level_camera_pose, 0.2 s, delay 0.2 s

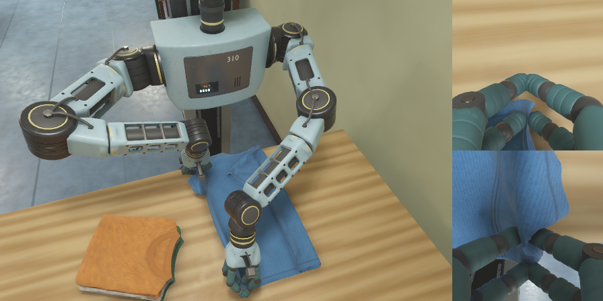R -96 703 458, -12 97 19, -95 -5 -30, 1, tips 18 -10 128, 19 6 127, -19 5 127, -19 -4 127. L 49 713 107, 2 81 -59, -99 -7 -13, 0, tips 19 4 131, 19 -5 132, -19 -8 129, -19 8 129. Base. Camera 1567, 1 80 60, 100 -1 0
R476676364488597519405495470001t500500500i500500500m500500500r500500500 L512678277502581441401493487000t500500500i500500500m500500500r500500500 B500500500

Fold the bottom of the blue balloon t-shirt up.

R484670367485597517405491470000t500519490i500471479m500472480r500527480 L517675278499582443402487483000t500473481i500542465m500533476r500466475
